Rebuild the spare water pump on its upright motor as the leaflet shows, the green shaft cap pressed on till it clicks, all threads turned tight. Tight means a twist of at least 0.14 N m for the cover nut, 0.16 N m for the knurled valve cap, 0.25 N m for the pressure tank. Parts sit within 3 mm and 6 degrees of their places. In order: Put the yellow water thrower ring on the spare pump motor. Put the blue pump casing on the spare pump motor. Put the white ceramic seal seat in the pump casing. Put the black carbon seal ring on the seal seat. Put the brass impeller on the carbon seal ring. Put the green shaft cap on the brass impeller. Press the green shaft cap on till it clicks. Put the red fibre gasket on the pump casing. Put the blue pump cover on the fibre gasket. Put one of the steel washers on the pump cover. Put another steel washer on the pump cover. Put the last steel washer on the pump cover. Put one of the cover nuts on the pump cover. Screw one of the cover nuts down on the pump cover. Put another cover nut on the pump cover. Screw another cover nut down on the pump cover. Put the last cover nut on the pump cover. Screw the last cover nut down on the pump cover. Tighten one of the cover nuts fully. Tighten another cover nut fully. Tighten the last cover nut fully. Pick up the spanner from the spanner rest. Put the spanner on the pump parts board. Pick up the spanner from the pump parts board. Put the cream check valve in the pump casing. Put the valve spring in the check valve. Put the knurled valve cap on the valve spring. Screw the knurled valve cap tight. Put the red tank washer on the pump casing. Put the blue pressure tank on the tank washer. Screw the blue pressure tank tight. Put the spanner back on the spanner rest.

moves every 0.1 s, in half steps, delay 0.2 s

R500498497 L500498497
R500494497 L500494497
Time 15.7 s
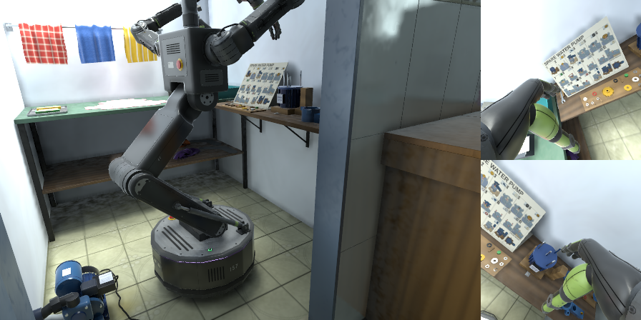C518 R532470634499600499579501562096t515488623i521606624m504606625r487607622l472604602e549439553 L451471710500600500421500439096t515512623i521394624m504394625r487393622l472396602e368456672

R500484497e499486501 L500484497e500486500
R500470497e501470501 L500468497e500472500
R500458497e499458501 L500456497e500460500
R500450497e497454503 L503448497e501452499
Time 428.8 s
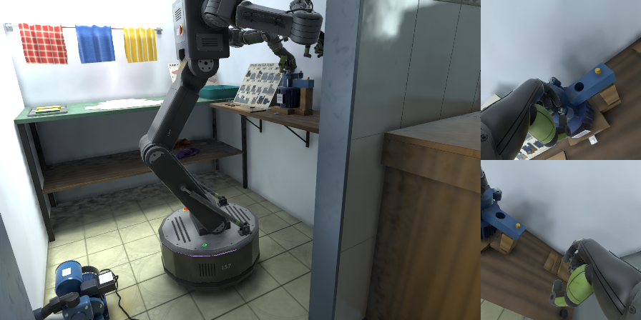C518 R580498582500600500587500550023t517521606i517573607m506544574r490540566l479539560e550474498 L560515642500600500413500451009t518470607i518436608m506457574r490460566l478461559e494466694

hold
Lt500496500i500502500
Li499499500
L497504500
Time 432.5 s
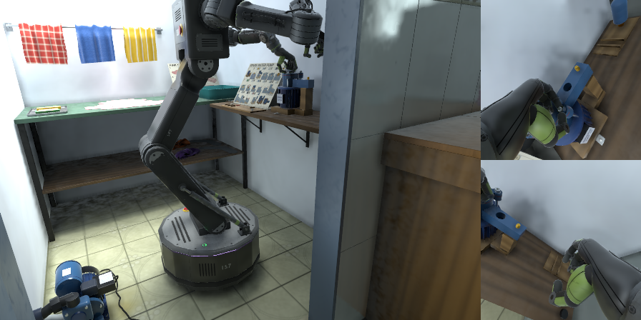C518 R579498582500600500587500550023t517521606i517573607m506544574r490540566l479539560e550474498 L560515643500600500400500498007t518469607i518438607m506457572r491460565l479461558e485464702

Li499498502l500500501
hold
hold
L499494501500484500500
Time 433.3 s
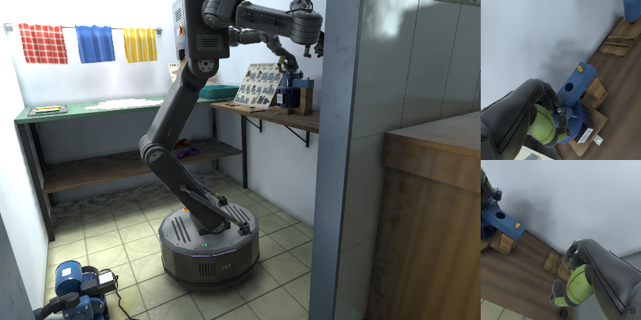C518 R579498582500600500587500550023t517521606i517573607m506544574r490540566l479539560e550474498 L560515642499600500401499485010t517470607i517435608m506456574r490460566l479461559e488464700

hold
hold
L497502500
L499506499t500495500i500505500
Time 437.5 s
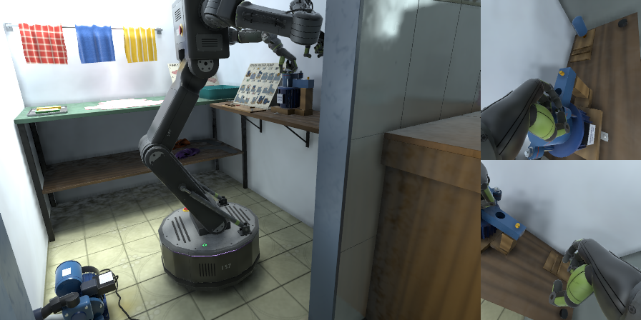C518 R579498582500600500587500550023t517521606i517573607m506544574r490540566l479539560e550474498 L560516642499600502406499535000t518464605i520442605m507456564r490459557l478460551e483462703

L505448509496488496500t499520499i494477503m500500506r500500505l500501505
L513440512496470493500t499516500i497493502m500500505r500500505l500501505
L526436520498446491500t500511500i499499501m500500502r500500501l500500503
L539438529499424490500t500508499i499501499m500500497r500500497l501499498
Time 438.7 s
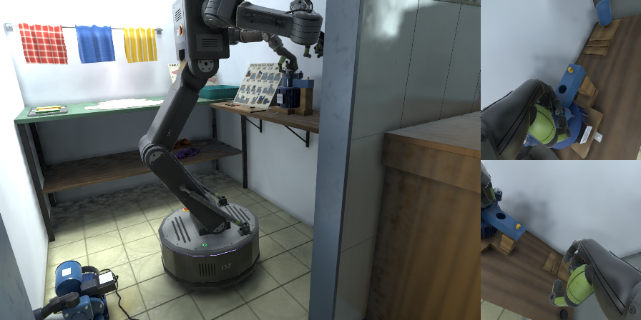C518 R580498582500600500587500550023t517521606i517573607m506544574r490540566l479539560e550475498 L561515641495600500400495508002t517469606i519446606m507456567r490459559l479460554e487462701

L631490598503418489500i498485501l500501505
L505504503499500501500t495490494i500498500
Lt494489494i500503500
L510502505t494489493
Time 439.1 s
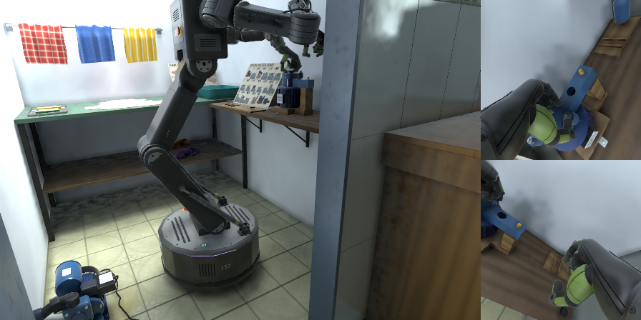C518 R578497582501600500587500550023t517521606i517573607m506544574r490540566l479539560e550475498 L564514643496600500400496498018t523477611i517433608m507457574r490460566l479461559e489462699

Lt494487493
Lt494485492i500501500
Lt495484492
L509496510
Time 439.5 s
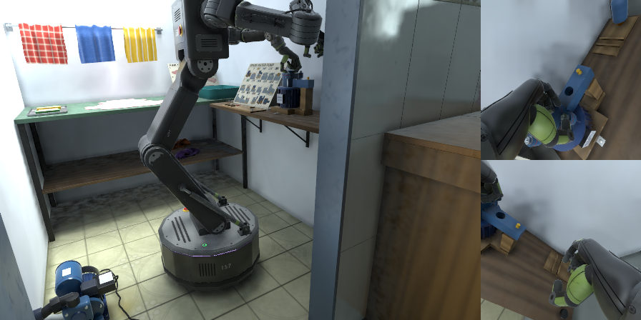C518 R579498582500600500587500550023t517521606i517573607m506544574r490540566l479539560e550475498 L564515642495600499400495498015t519477608i518436608m507457574r490460566l479461559e489462699

Lt496485493
L509494510
L509494510t496486495
L508494509
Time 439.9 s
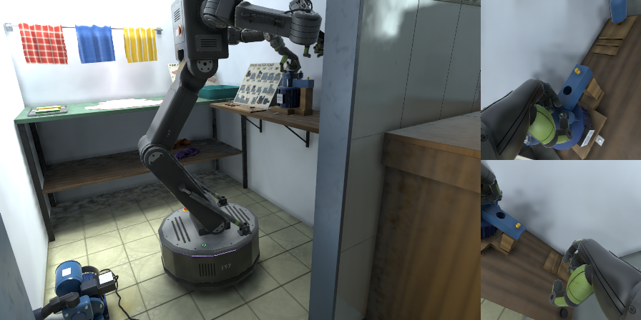C518 R579498582500600500587500550023t517521606i517573607m506544574r490540566l479539560e550475498 L563515642495600499400495498013t518475607i518437608m507457574r490460566l479461559e489462699

L508494509
L507494510t497488496
L505494509
L504494507
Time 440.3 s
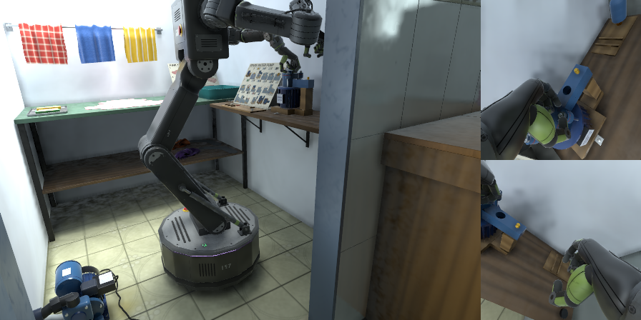C518 R579498582500600500587500550023t517521606i517573607m506544574r490540566l479539560e550475498 L563515642495600499400495498011t516473607i518437608m507457574r490460566l479461559e488462700

Lt497493498i499496500
L499494511502500496500t498494498
L495494512502500493500t498495498
L492492512500500494500i500499500
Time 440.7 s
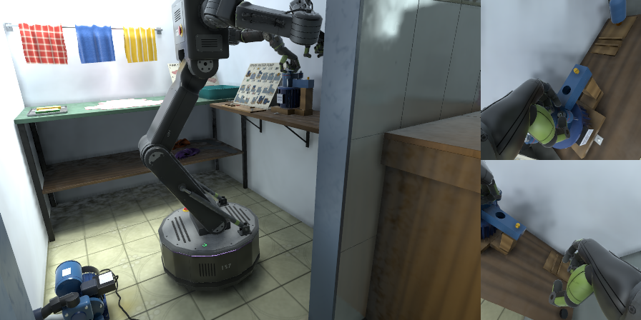C518 R579498582500600500587500550023t517521606i517573607m506544574r490540566l479539560e550475498 L562515642495600499400495498011t516472608i517435608m507457574r490460566l479461559e488462700

L492490512500498494500t498498498
L494486511
L495482510t497501498
L497476508499500499500t496503498
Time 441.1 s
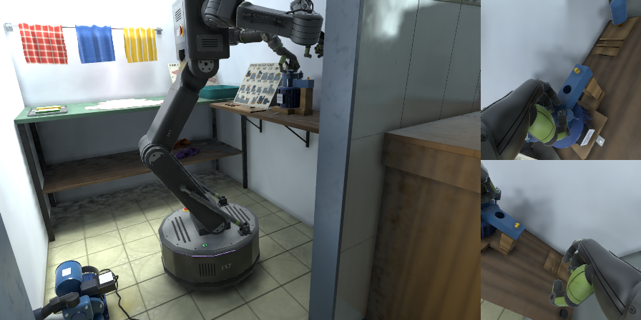C518 R580498582500600500587500550023t517521606i517573607m506544574r490540566l479539560e550475498 L561515642500600501400500498008t518468607i517433608m507457574r490460566l479461559e486463701

L497474508t496504498
Lt496505497
Lt495506497
Lt495506496
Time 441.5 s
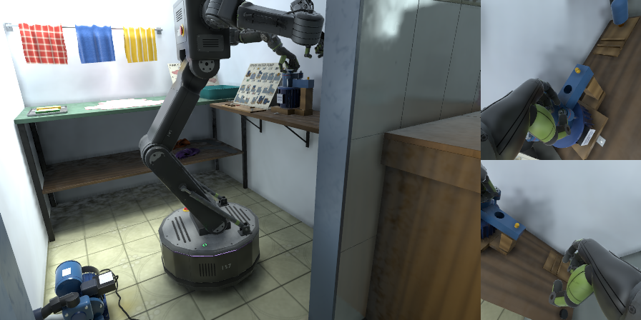C518 R580498582500600500587500550023t517521606i517573607m506544574r490540566l479539560e550475498 L562514642499600501400499498009t518469608i517433608m507457574r490460566l479461559e486463701

Lt495507495
L494476508
L494478508t494508495
L494482508t495508495
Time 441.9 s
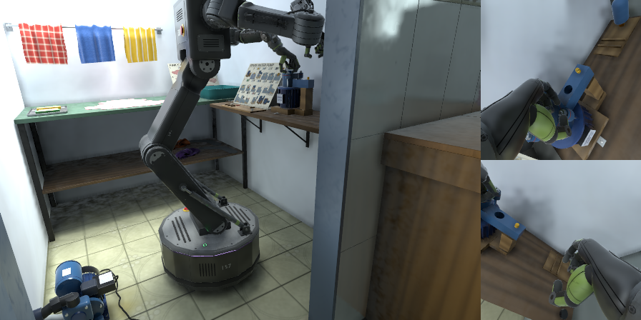C518 R580498582500600500587500550023t517521606i517573607m506544574r490540566l479539560e550474498 L562515642500600501400500497011t518470607i517433608m507457574r490460566l479461559e486463701

L493488507t498504498
L497506500t504498502
L504510499
L503508497t503498503
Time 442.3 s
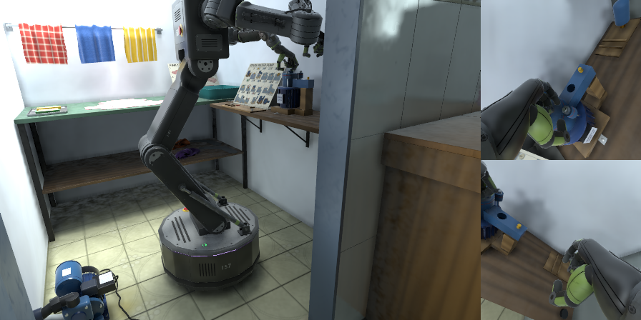C518 R579498583500600500587500550023t517521606i517573607m506544574r490540566l479539560e550474498 L560513644500600500400501497017t514476604i517433608m507457574r490460566l479461559e485462702

hold
Lt500499501
L496498501
hold
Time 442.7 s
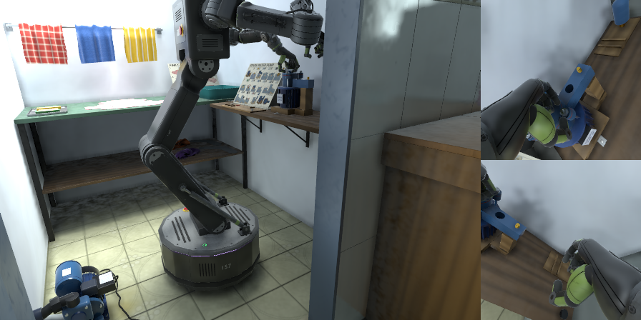C518 R580498582500600500587500550023t517521606i517573607m506544574r490540566l479539560e550475498 L561514643500600500400500497015t517474607i517433608m507457574r490460566l479461559e486463702

hold
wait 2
L499498501
hold
hold
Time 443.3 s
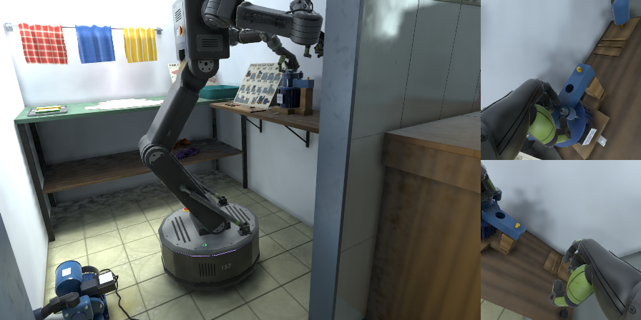C518 R579498582500600500587500550023t517521606i517573607m506544574r490540566l479539560e550475498 L561514643500600500400500497014t517474607i517433608m507457574r490460566l479461559e485463702

hold
L493498495500474500500t500499499i500502499
L492496491500452500500t500495498i501506498m500500499r500500499l500500499
L493496493500464500500t500498499i500503499m499500500r499500500l501500500e525496483
Lt501493498i501506498m500500498r500500498l500500498e510492493
Lt500501501i499498501m500500501r500500501l500500501
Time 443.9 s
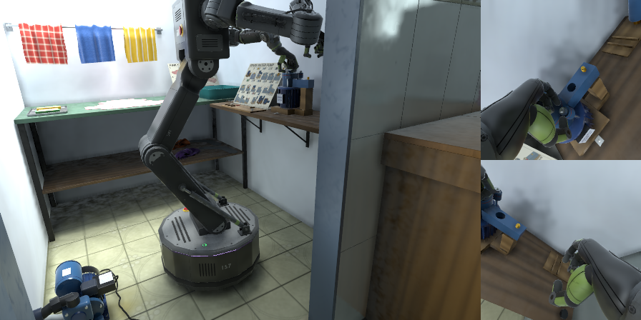C518 R579498582500600500587500550023t517521606i517573607m506544574r490540566l479539560e550475498 L561514642500600500403500477010t517471606i518436607m507457573r490460566l479461559e489463699

Lt500501501i500498501
hold
hold
L499500499
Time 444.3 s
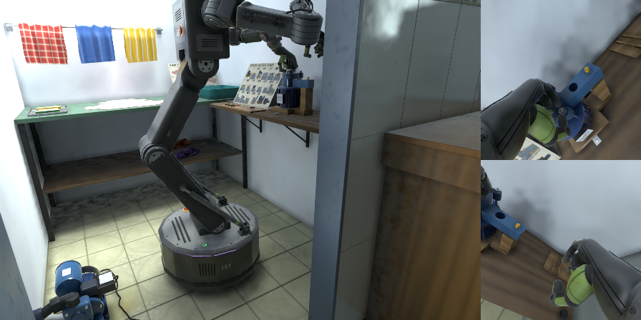C518 R579498582500600500587500550023t517521606i517573607m506544574r490540566l479539560e550475498 L560514643500600500403500475009t517470606i518436607m506457574r490460566l478461560e490463699

L499500499501498499500t500495500i500505500
L497500500
hold
Li500504500
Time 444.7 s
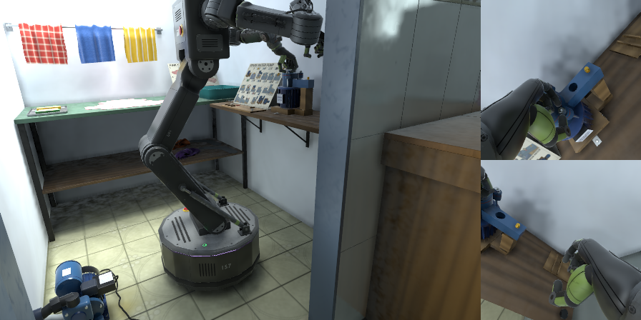C518 R579498582500600500587500550023t517521606i517573607m506544574r490540566l479539560e550475498 L560514642500600500403500474005t517468606i518439608m506457574r490460566l478461560e490463698

Lt500499500
Lt500501499i500502499
Lt501493496i502508495m500500497r500500497l500500498
Lt502486492i503514491l501500497
L497498500500506500500t502485491i503515490m500500497r500500497
L497500500500528500500t502484492i503517490m500500497r500500497l501499497
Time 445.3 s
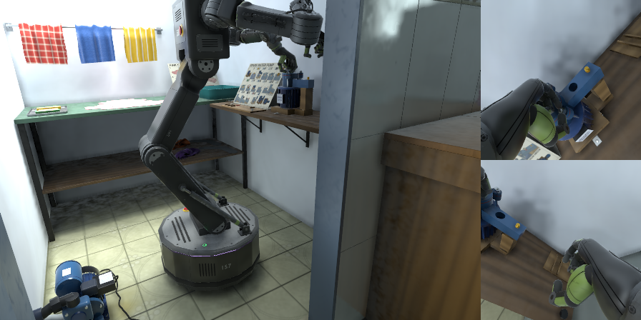C518 R580498582500600500587500550023t517521606i517573607m506544574r490540566l479539560e550475498 L560515642500600500403500474002t518466605i519442607m507457573r490460565l478461559e490463698

L499500499500552500500m500500497r500500497
L499500499500564500500t501485492i503516490m500500497r500500497l501500498
L499502499500562500500t500486492i503515491m500500497r500500497l500500498
L499502499499540499500t499487493i503514492m500500497l500500498
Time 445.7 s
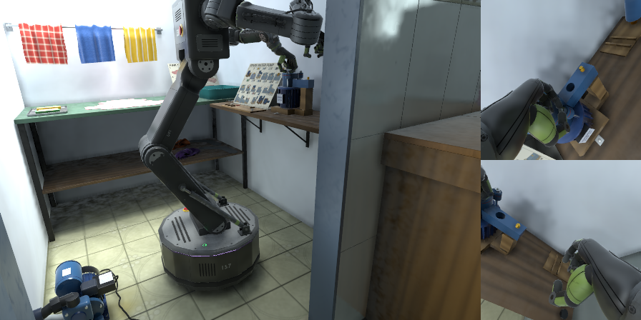C518 R579498582500600500587500550023t517521606i517573607m506544574r490540566l479539560e550475498 L560514643500600501400500499001t520465606i518442608m507457569r490460561l479460556e485462702

Lt498488493i503513492m500500497r500499497l500500498
Lt498489494i503513493m500500497l500499498
Lt497490495i502512493
Lt498492496i501509495
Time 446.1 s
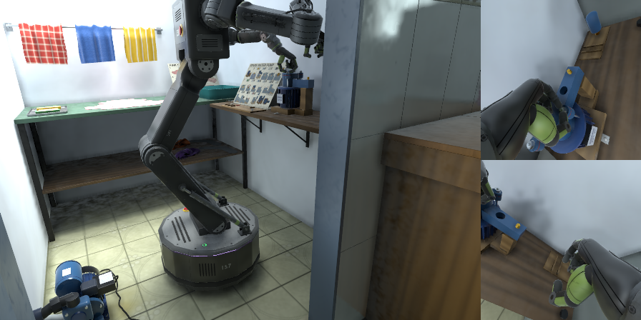C518 R579498582500600500587500550023t517521606i517573607m506544574r490540566l479539560e550475498 L561514643501600500402501522002t521466606i519441608m507456565r491459558l479460553e482462704

Lt501497499i498504498m500500501l500501500
Lt503501500i500499500r500500501l500501501
L496502501t502503501i499497500
Lt502505501i499494500
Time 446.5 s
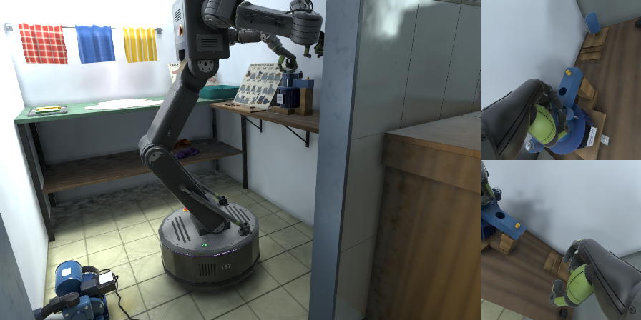C518 R579498582500600500587500550023t517521606i517573607m506544574r490540566l479539560e550475498 L561514642501600500403501523002t519466606i519441608m507456564r491459557l479460552e483462704

Lt499506502i499493500m500500504r500501504l501501502
Lt498503499m500500506l501502503
Li500498500m500500506r499501506l501501505
Lt498499499i500501500m500500505r499499504l500499504
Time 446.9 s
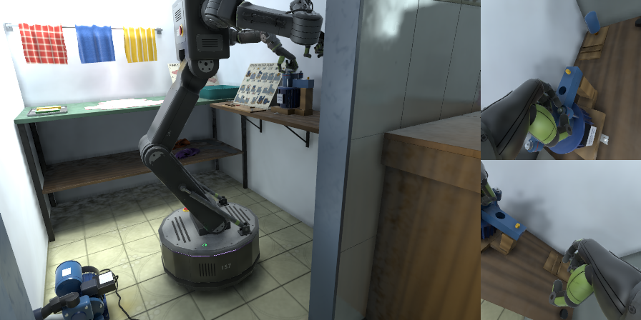C518 R579498582500600500587500550023t517521606i517573607m506544574r490540566l479539560e550475498 L561515642501600500403501522011t520472608i518435608m507457567r491460560l479461554e482462704

Lr500499503l500499503
Lm500500502r500500502
Ll500500501
Lm500500501
